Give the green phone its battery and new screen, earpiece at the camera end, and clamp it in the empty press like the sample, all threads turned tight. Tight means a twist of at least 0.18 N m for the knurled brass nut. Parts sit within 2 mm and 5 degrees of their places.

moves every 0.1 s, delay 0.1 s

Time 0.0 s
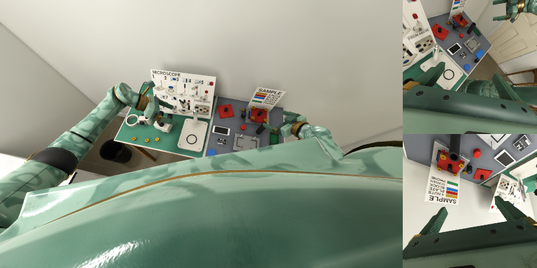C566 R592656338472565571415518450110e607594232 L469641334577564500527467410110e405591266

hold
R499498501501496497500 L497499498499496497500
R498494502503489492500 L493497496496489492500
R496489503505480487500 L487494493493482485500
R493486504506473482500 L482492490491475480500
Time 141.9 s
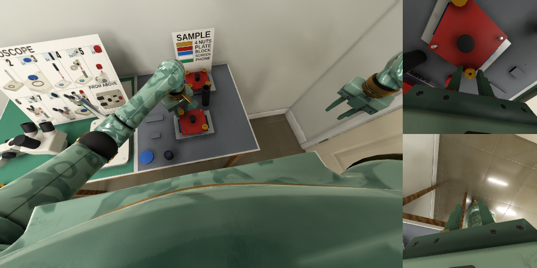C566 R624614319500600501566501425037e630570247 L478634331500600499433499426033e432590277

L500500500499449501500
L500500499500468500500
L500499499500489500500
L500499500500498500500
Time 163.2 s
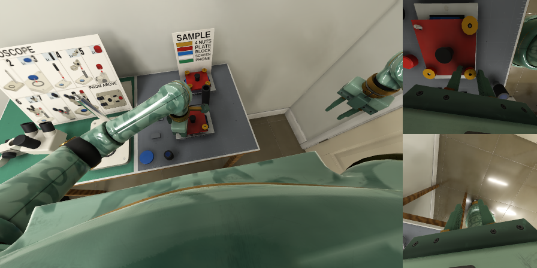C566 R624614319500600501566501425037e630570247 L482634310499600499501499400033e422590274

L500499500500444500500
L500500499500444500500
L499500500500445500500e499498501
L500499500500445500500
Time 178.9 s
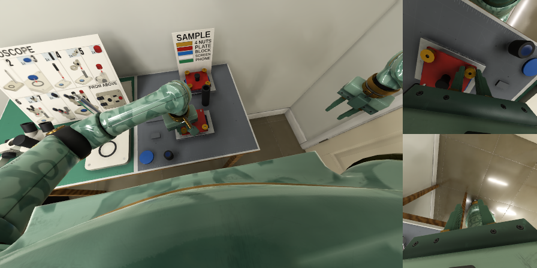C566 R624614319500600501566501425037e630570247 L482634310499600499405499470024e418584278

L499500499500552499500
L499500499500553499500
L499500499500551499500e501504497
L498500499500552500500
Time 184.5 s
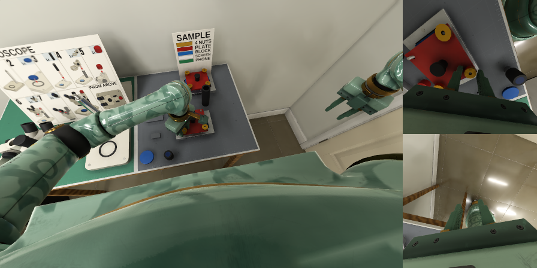C566 R624614319500600501566501425037e630570247 L482634310499600499447499415033e418583279

hold
hold
L500500499500523500467e501504497
L500500499500546500500
L500500500500555499500
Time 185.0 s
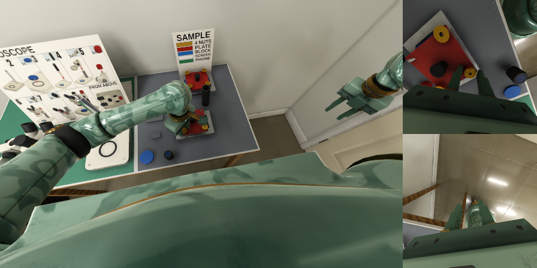C566 R624614319500600501566501425037e630570247 L482634310499600499436499423029e418584279

L500499500500555499500e501504497
L499499500500556499500
L499499500500554499500
L499499500500541500500
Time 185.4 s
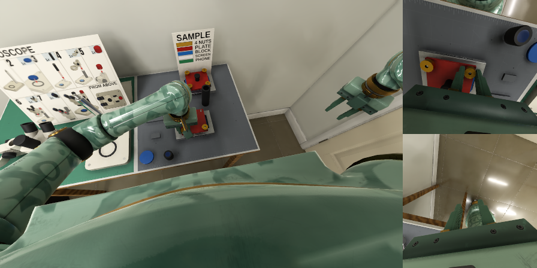C566 R624614319500600501566501425037e630570247 L482634310499600499400499505024e418585278

L499499500500527500500
L499499500500521500500
L499499500500519500500e500504497
L499499500500518499500
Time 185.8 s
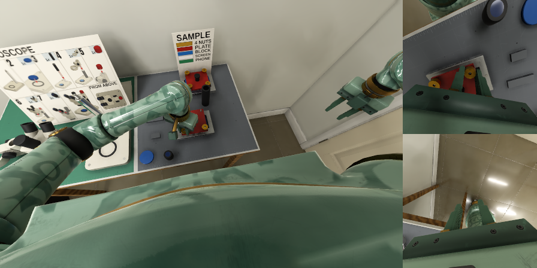C566 R624614319500600501566501425037e630570247 L482634310499600499411499545024e419586277

L499499500500519499500
L498499500500519500500
L498499500500518500500
L498499500500519500500
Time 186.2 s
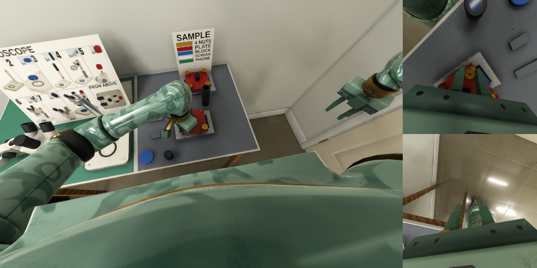C566 R624614319500600501566501425037e630570247 L482634310499600499424500565024e419586277

L498499500500519500500
L498499500500519500500
L498499500500518500500
L498499500500518500500
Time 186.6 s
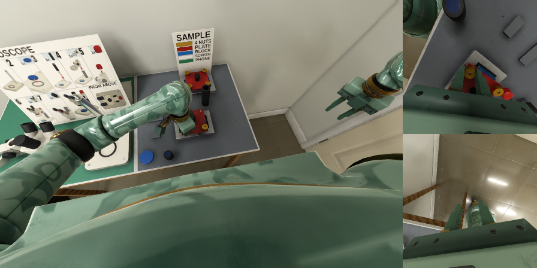C566 R624614319500600501566501425037e630570247 L482634310499600499448500585024e419586277

L498499500500519500500
L498499500500519500500e501503497
L498499500500519500500
L498499500500519500500
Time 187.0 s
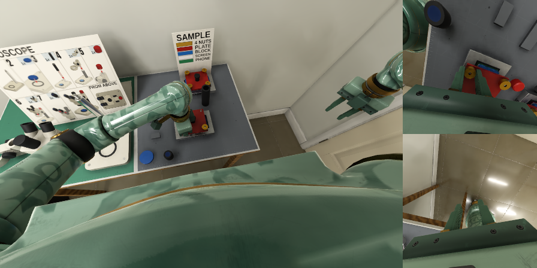C566 R624614319500600501566501425037e630570247 L482634310499600499470500595024e419587276

L498499500500522500500
L498499500500534500500
L498500500500548500500
L498499501500555500500e501503498
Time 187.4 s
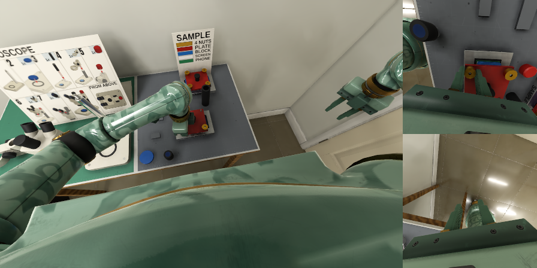C566 R624614319500600501566501425037e630570247 L482634310499600499507501600024e419587276

L498499501500556500500
L498499501500556500500
L500500500500484500500
hold
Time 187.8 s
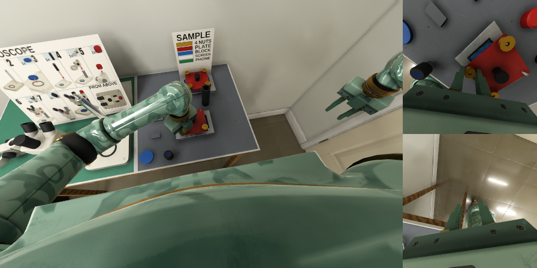C566 R624614319500600501566501425037e630570248 L482634310499600499578501563025e420588276

hold
hold
hold
L501500499500506500500e502503498
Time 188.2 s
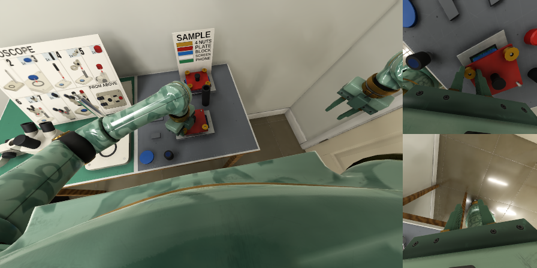C566 R624614319500600501566501425037e630570247 L482634310499600499552501586024e419587276

L501500499500512500500
L501500499500515500500
L500500500500496500500
L500500500500490500500
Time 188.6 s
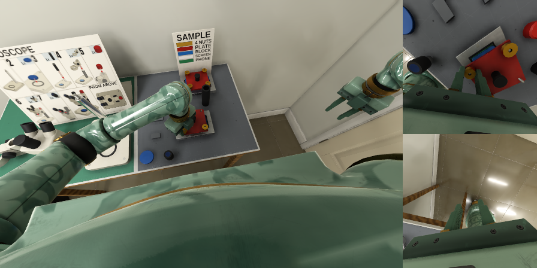C566 R624614319500600501566501425037e630570247 L482634310499600499562501579024e420588276

hold
hold
hold
L500500500500505500500
L500500500500511500500
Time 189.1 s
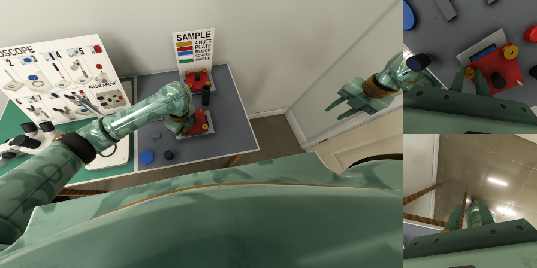C566 R624614319500600501566501425037e630570247 L482634310499600499555501584024e419587276

L500500500500514500500
L500500500500515500500
L500500500500515500500
L500500500500515500500
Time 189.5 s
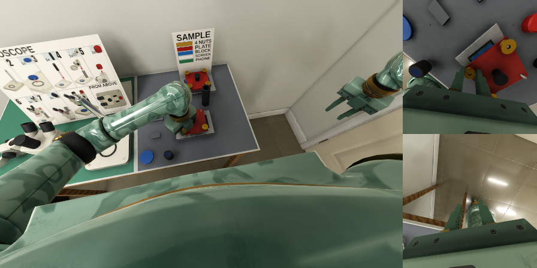C566 R624614319500600501566501425037e630570248 L482634310499600499568501573024e419587276

L500500500500516500500
L500500499500516500500e502503498
L500500499500515500500
L500500499500514500512
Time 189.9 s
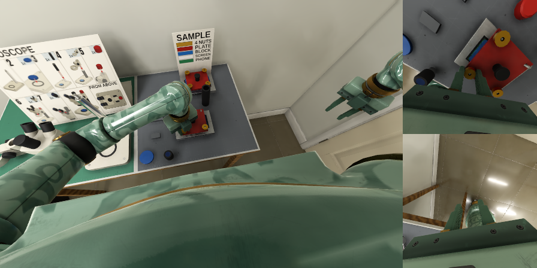C566 R624614319500600501566501425037e630570247 L482634310499600499582501557025e420588276

L500500500500509500500
hold
L500499500
hold
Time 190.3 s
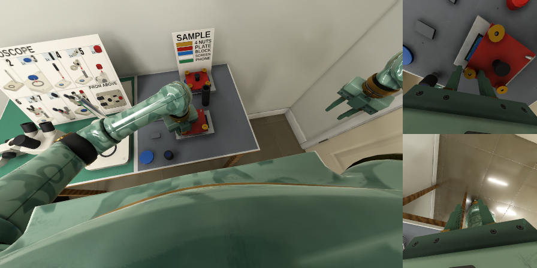C566 R624614319500600501566501425037e630570247 L482634310499600499589501546037e420588276

hold
hold
L499488499500500500505
L496476498
L482471494500499500500
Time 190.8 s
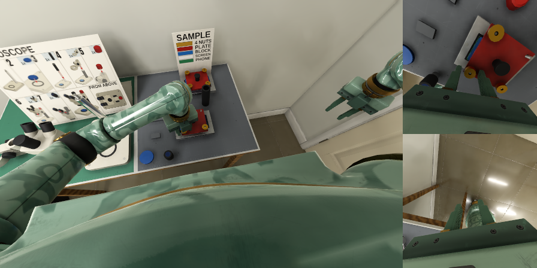C566 R624614319500600501566501425037e630570247 L482632310499600499589501546042e419587276

L466473489500497500500
L455480485500496500500e456486486
L448487483499496500500e453491475
L446491482499495500500
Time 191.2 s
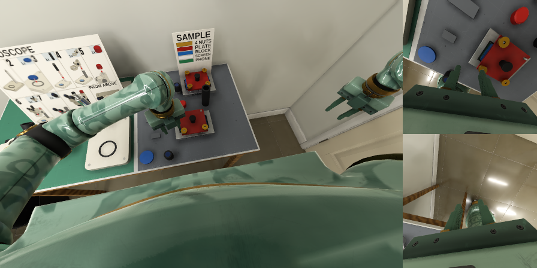C566 R624614319500600501566501425037e630570247 L467620305499600500587500549042e400579272

L445492482499495500500
L445492482499495500500
L446492482499496500500e461486458
L445492482500496501500
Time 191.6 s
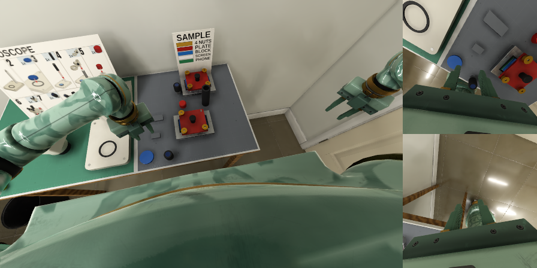C566 R624614319500600501566501425037e630570247 L446617298500600500584500555042e386574261

L446492483500495501500
L446492483500495500500
L445492482500496500500
L447492482500496501500
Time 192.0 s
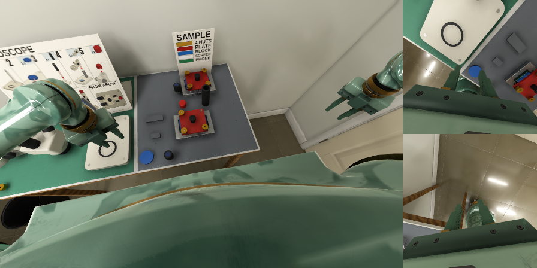C566 R624614319500600501566501425037e630570247 L423613290500600500580500560042e371565240

L446491483499495501500
L447491483499495500500
L447492483500496500500
L447492483500496500500
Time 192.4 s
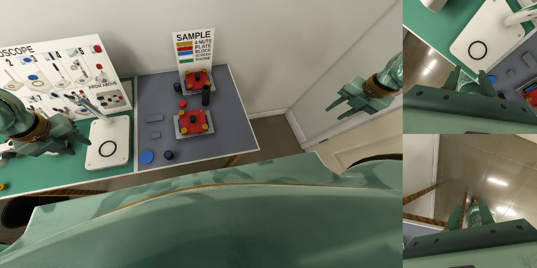C566 R624614319500600501566501425037e630570247 L399610283500600499575500566042e364547220

L447491483500496500500
L446491483500495500500
L446492483500495500500
L446495483500496501500
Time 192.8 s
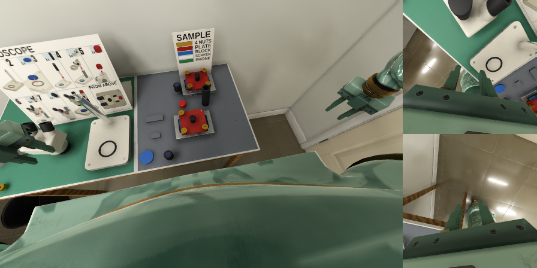C566 R624614319500600501566501425037e630570247 L376606275500600500571500571042e365526208

L446499483500496501500
L448507483500496500500
L450515483500496500500
L452523484500496501500
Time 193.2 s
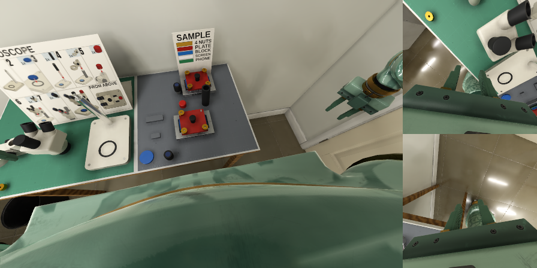C566 R624614319500600501566501425037e630570247 L353606268501600500566500575042e367520204

L455529486500496501500
L456532486500496500500
L457533486500497500500
L457533486500497501500
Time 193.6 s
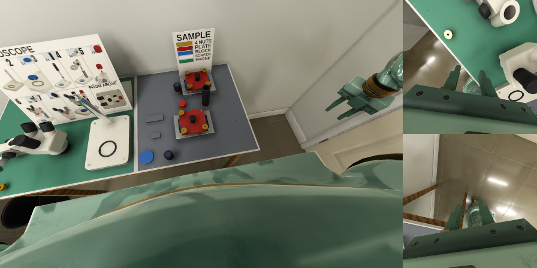C566 R624614319500600501566501425037e630570247 L332617261501600500561499579042e365527207

L459532487500497501500
L466528490500497501500
L475524493500498501500
L486520496
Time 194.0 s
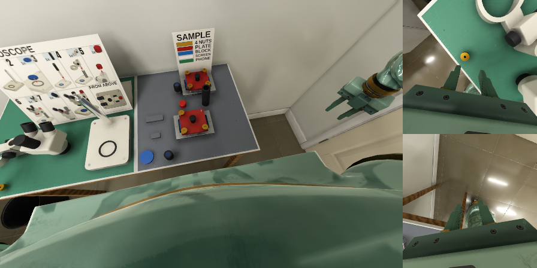C566 R624614319500600501566501425037e630570247 L314630255501600501557499582042e364542215

L495517499
L500510500499499500500
hold
hold
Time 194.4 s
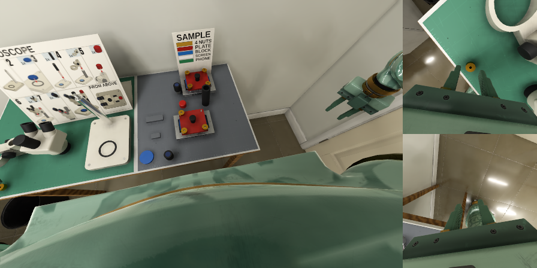C566 R624614319500600501566501425037e630570247 L310637254501600500556500583042e365549219

hold
hold
L500509501500499500500
L500517502500497501500
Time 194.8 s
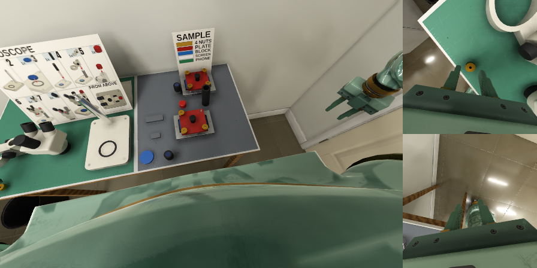C566 R624614319500600501566501425037e630570247 L310637254501600500556500583042e365550219

L500518502
L500515500
L501508500
L500502500
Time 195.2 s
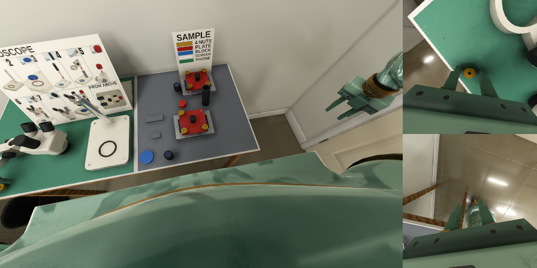C566 R624614319500600501566501425037e630570247 L310644255500600500554500584042e366555222

hold
hold
L500499500500500500460
L500499500500500500460
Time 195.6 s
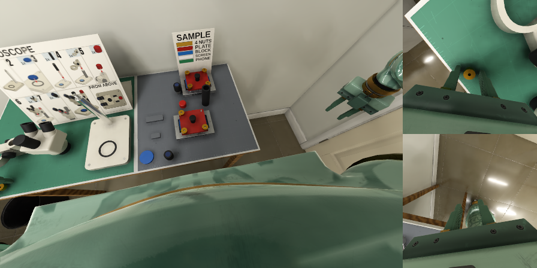C566 R624614319500600501566501425037e630570247 L310645255500600500554500584031e366556223

L500500500500500500469
hold
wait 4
L501488500
L504475502500498500500
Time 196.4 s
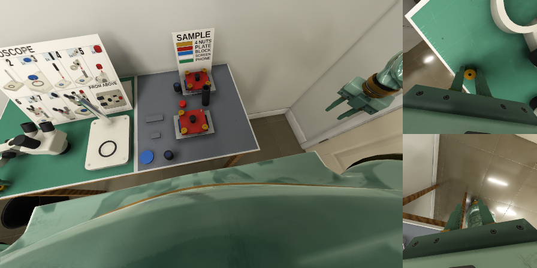C566 R624614319500600501566501425037e630570247 L310645255500600500554500584024e366556223

L514465506500493499500
L526461510500488499500
L534461514500484499500
L539462516500482499500
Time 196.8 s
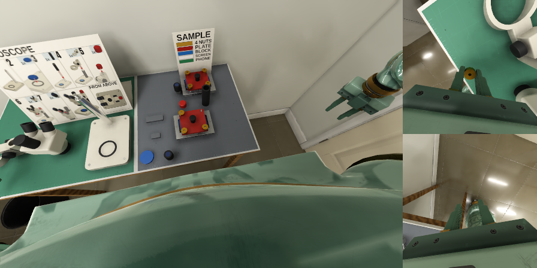C566 R624614319500600501566500425037e630570247 L316632257499600499545501589024e364542215

L542462517500481499500
L542462517500480499500
L542462517500480499500
L541464517500480499500e503486492
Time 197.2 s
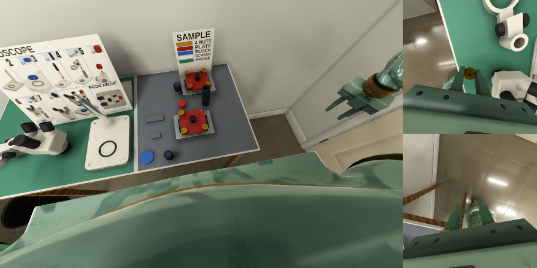C566 R624614319500600501566500425037e630570247 L334615265499600500518501598024e365528208

L544470518500479499500
L546478520500478499500
L550488521500476499500
L552496522500475499500
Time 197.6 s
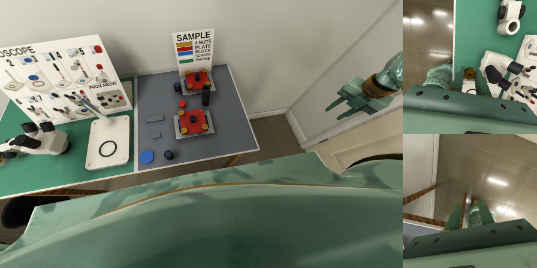C566 R624614319500600501566500425037e630570248 L352603273499600500487500599024e366523206

L552501522500475499500
L551505521500476499500
L550507521500476499500
L549508521500476499500
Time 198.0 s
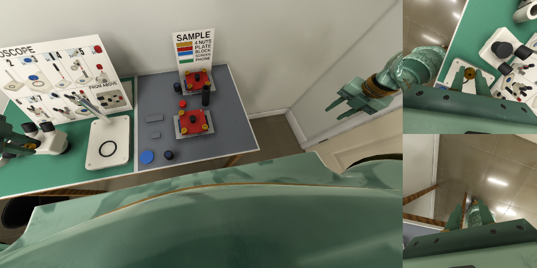C566 R624614319500600501566500425037e630570248 L375603282500600499452500588024e364533213

L549508521500476500500
L552508522500475500500
L552508522500475500500
L553508522500474499500
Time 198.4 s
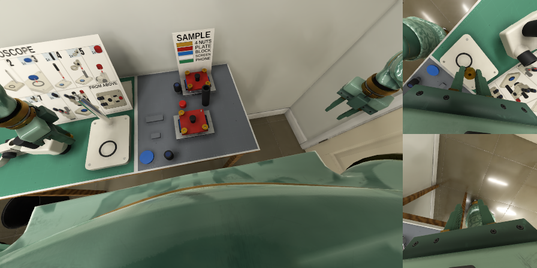C566 R624614319500600501566500425037e630570248 L397607292500600500424500565024e365553227

L553508522501474499500
L553508522500474499500
L553508522500474499500
L553508522500474500500
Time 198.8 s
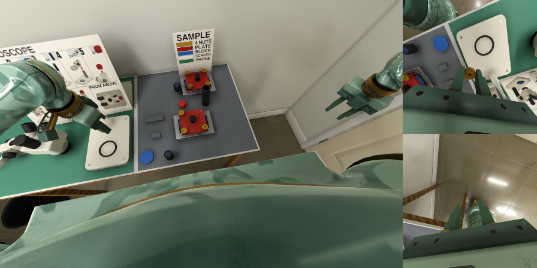C566 R624614319500600501566500425037e630570248 L420610302500600500405500533024e373565247

L553508522500474500500
L552508521500474499500e535511541
L552508521500474499500e538511537
L553508522500474499500
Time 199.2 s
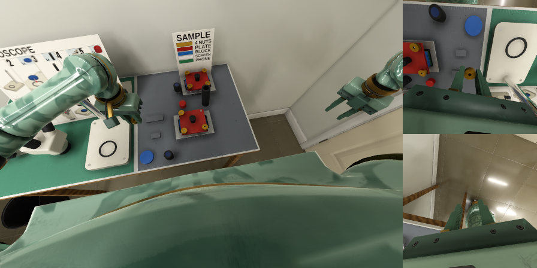C566 R624614319500600501566500425037e630570247 L445615313500600499401500490024e391571271

L553508522501475499500
L552509521501475499500
L553508522500474499500e548505525
L552508522500474499500
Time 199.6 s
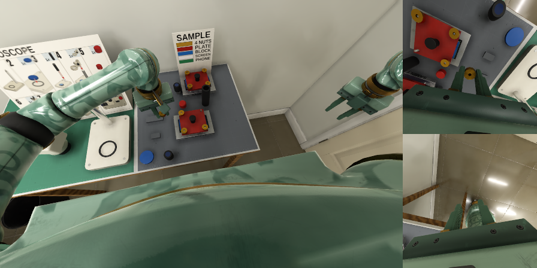C566 R624614319500600501566500425037e630570247 L466618321499600500409499458024e406571282

L552509522501474499500
L551510521501475499500
L545511518500478499500
L537513515500482499500
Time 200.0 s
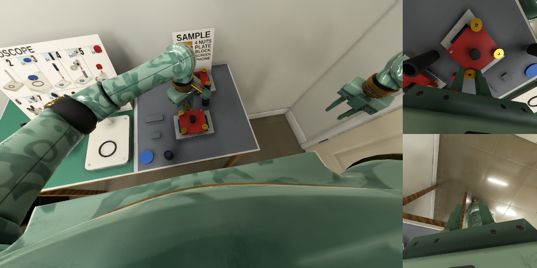C566 R624614319500600501566500425037e630570247 L491622332499600499435499424024e434570292

L522514510501489498500
L509514504501495498500
L501509501
hold
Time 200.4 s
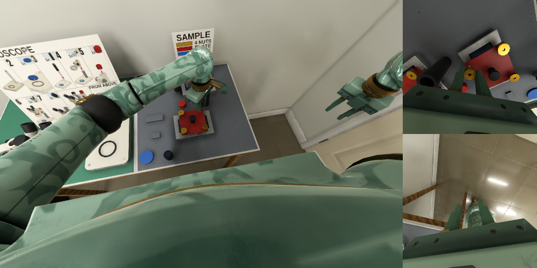C566 R624614319500600501566500425037e630570247 L499628336500600500446500416024e442571291

hold
hold
hold
L499501499
L500503499500500501500
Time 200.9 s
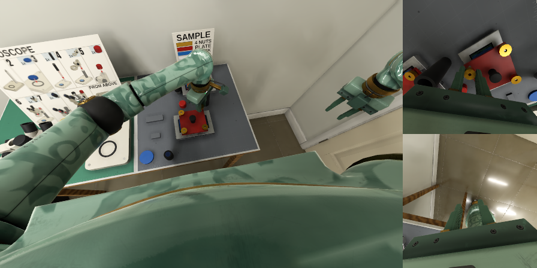C566 R624614319500600501566501425037e630570247 L499628336501600500446500416024e442572291

L500504500
L501503500499500500500
L501503499499500500500
L500504499
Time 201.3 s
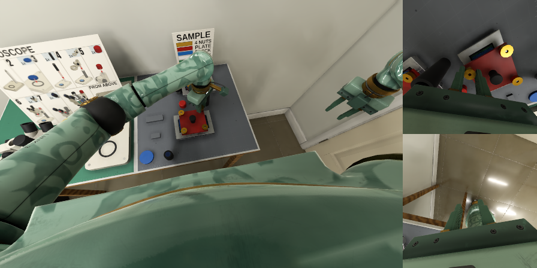C566 R624614319500600501566501425037e630570247 L500630335500600499446499416024e443572291

L499505500
L500505500
L500504499
L500504499
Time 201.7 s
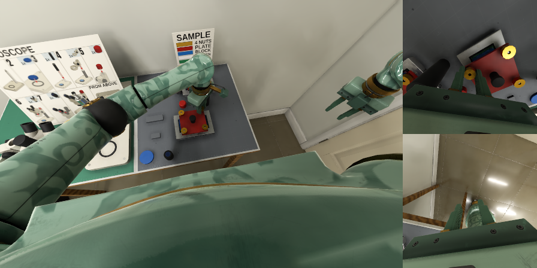C566 R624614319500600501566501425037e630570247 L500632335500600499446499416024e444573290

L500504500
hold
L500501499
hold
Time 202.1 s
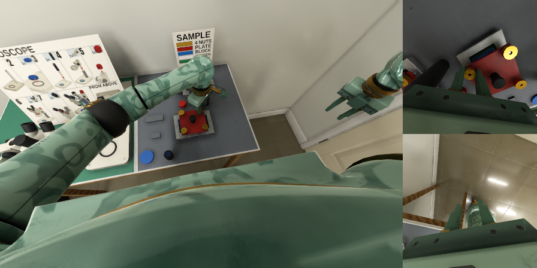C566 R624614319500600501566501425037e630570248 L500633336500600499446499416024e444574290

hold
L500501499500522500500
L500501499500544499500
L500501499500552499500
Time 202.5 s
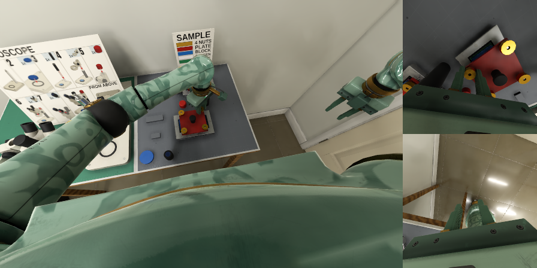C566 R624614319500600501566501425037e630570247 L500633336499600499429499430024e444574290

L500501499500553499500
L499501499500553499500
L499501499500552499500
L499501499500553499500
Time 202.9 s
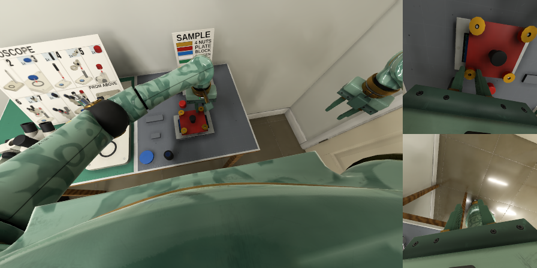C566 R624614319500600501566501425037e630570247 L499633335499600499400499500024e444574290

L499501499500553499500
L499501499500553499500
L499501499500552499500
L499501499500553499500
